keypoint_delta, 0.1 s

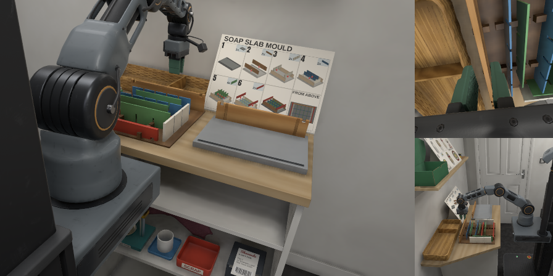R -84 269 1040, 0 100 0, -32 0 -95, 20. Base. Camera 415, 5 46 89, 99 -11 0

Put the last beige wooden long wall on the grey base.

R473499513500501501500501501 B500500500
